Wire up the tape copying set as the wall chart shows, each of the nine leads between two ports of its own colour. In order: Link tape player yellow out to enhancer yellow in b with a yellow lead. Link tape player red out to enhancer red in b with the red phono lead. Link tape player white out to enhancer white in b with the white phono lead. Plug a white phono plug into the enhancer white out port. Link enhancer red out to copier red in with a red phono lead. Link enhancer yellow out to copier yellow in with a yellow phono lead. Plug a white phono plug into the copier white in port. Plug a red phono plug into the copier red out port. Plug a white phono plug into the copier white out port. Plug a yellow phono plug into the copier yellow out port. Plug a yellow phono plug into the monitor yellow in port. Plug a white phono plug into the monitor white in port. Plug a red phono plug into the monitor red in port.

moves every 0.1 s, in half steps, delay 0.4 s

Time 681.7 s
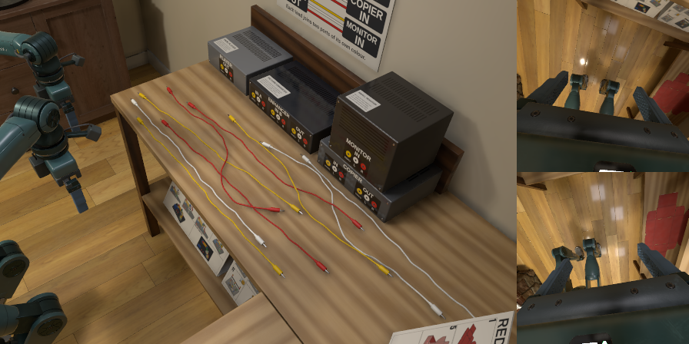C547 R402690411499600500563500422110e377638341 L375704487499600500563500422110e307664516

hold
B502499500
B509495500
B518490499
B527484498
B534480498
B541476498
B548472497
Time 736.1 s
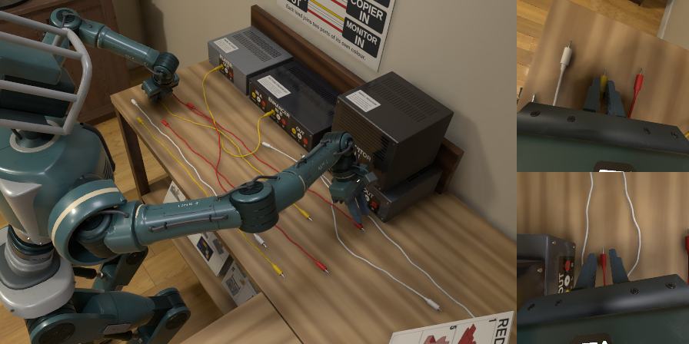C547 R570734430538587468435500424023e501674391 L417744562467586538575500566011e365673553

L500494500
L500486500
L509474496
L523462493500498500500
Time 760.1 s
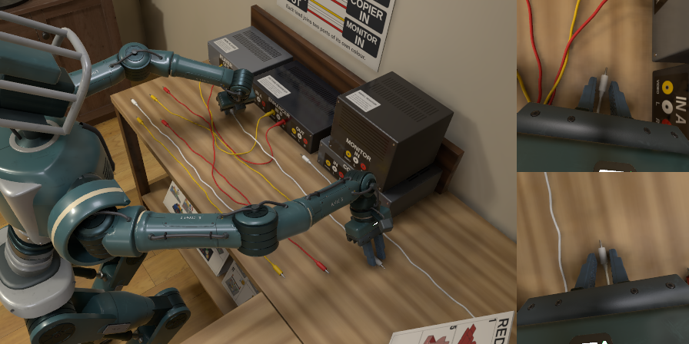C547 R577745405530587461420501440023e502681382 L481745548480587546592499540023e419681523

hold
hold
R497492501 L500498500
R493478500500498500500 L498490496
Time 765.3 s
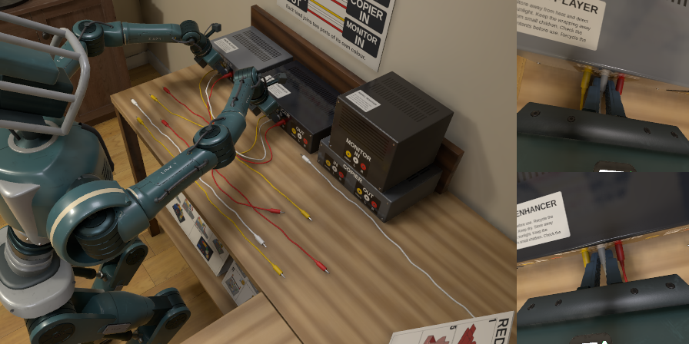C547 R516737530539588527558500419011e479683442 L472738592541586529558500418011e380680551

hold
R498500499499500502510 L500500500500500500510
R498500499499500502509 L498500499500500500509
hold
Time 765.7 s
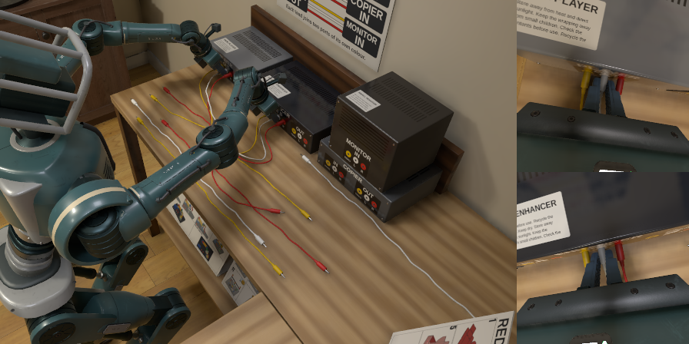C547 R516737530539588528558500419011e480682441 L472738592541586529558500418011e379680551

hold
L500498500
R499492497 L498492499500498500500
R496482495 L493484496500496500500
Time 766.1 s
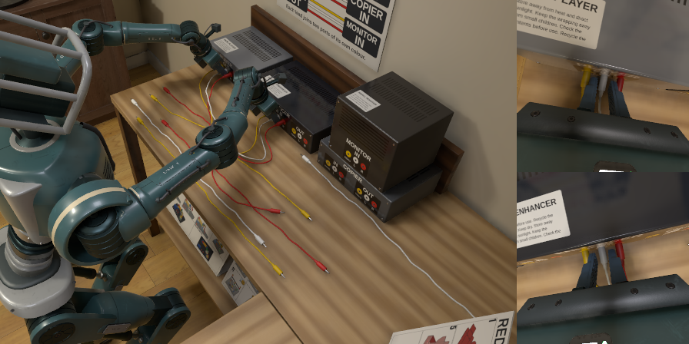C547 R515737530539588527558500419020e480683441 L472738591541586529558500418020e379680551

R493468484500500500497 L480470490500486500500
R492458471500500500492 L465460484500474500500
R503460453e537460447 L452460478500458500500
R515470441503500499496e542462434 L440470475500446500503
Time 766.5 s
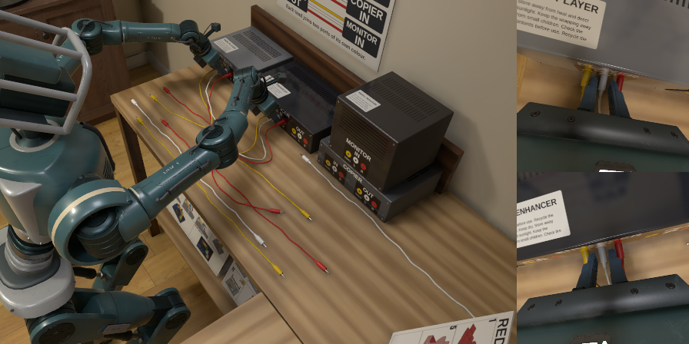C547 R515737530539588527558500419020e480682441 L472737591541586529558500419020e379679551

R528482431 L434482474498436499500e478466498
R533490427500500500495 L431490474497432501500
R540496431 L429492475499432502500
R543502437500500500500 L429494475499432502500
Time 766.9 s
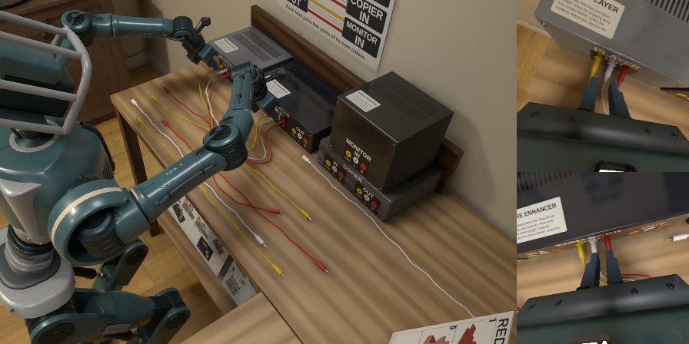C547 R515729524539588527558500419012e485676434 L465730588535586536572500431020e373674552

R545506445 L430494473497432501500
R546510451 L430494473497432501500
R547512458 L430494473499430502500
R547514461501500498500e511504467 L431494474499432502500e499488497
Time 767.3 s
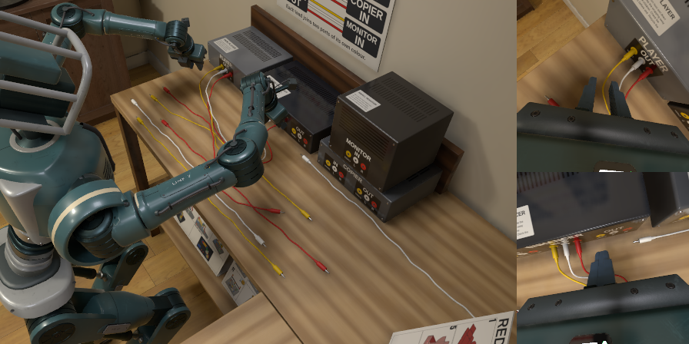C547 R523727508539587528558500419000e494672419 L449726582512586549597499477023e369668552

R545512464 L437496476499436502500e499490497
R539510470 L447496479499442502500
R527508479 L467498485497458501500
R517506487 L484498492498474499500
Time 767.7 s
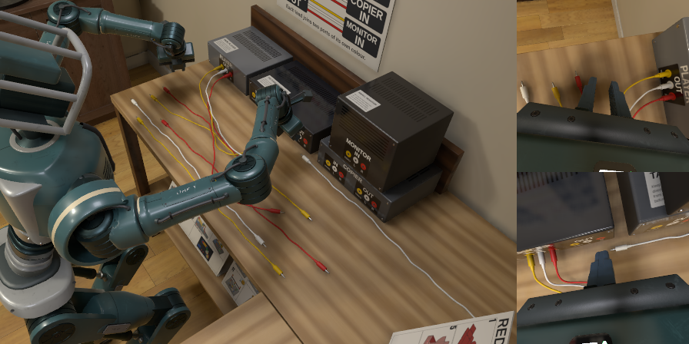C547 R531728499539587529558500419000e498674409 L436725577491586549598499520023e367666551

L493500496500488500500
hold
R500500500
hold
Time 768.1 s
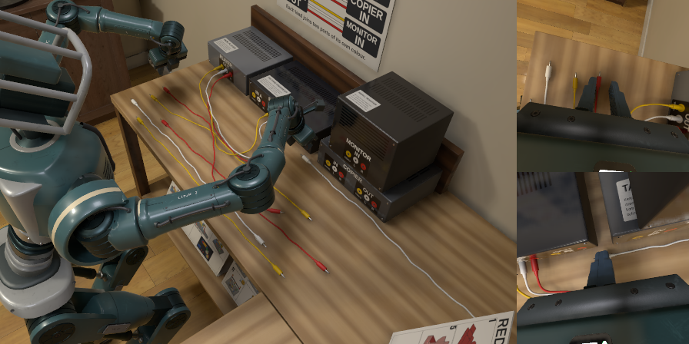C547 R540731492540587529558500419000e500675403 L425724573471587541581500559023e367665551

R500502500
R503510502
R507524507
R513538510496502502500
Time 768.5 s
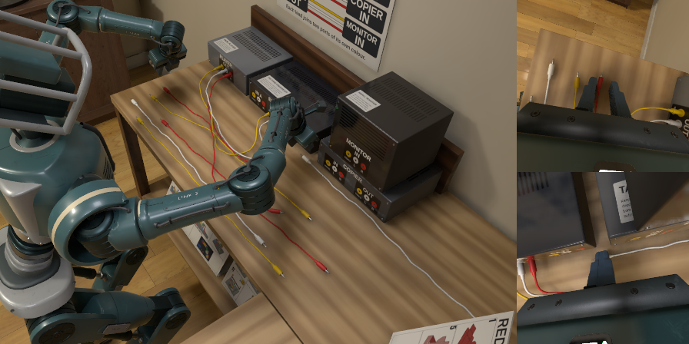C547 R540731492540587529558500419000e500675403 L425724573470587540579500561023e367665551

R514544511495502504500
R511542509495500504500
R507536507498500503500
R505526503498500503500
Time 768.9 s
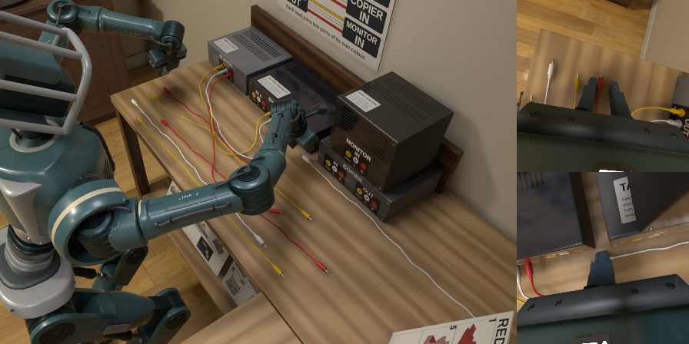C547 R541734493540587529558500418000e500677404 L425724573470587540579500561023e367665551

R502518501
hold
hold
hold
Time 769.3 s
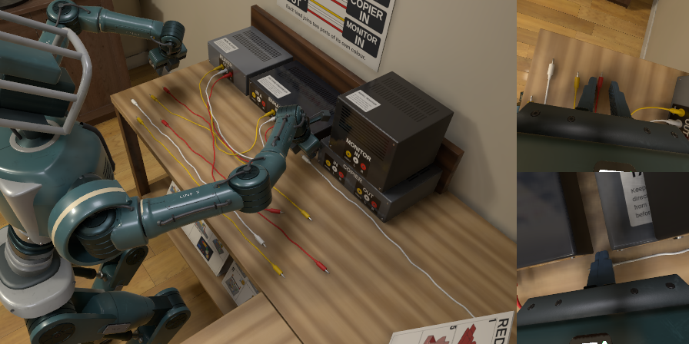C547 R544743494537589526557500418000e499682409 L425724573470587540579500561023e367665551

hold
hold
R497502498498500503500
R494502494496500507500
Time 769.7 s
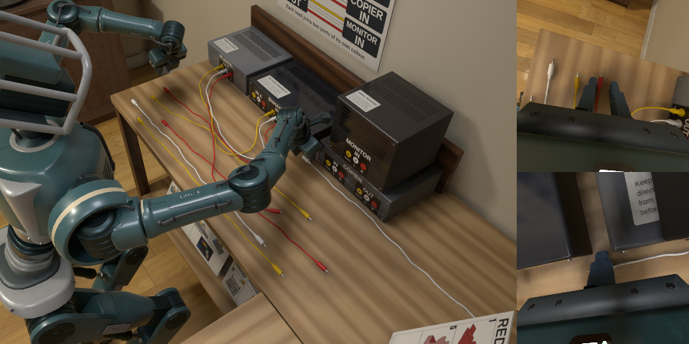C547 R544744495537590525557500418000e499683410 L425724573470587540579500561023e367665551

R491502492495500509500
R489502491494500510500
R489502491494498510500
R489502491494500510500
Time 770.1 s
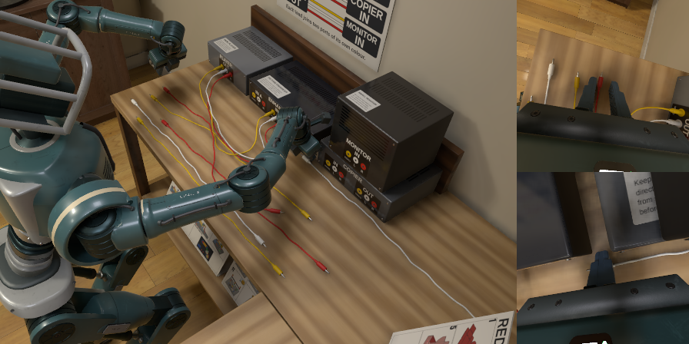C547 R543744494535590524557500418000e499683410 L425724573470587540579500561023e367665551

R489502491494500510500
R488502488493500512500
R490500489494500510500
R490500489495500509500
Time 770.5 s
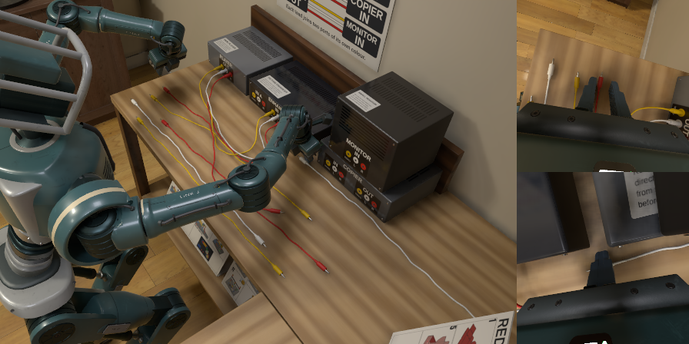C547 R541745492529593521558500419000e498683411 L425724573470587540579500561023e367665551

R490502489493500507500e497490505
R490502489493500507500e497490505
R492500490496500507500e500498500
R492500490497500505500
